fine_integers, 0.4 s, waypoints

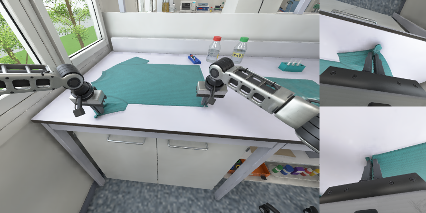R 609 -160 16, 31 0 -95, 0 100 0, 6. L 505 315 16, 30 0 -95, 0 100 0, 6. Base. Head 6 41. Camera 122 8 399, 75 7 -66, 10 -100 0
60902,-16026,1642,26,28298,-57,579,50511,31487,1641,-6,28344,-14,646,0,0,0,987,7207

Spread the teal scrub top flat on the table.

60807,-15948,1343,-10,28404,-62,718,50419,31474,1346,7,28430,34,751,1,3,1,985,7215
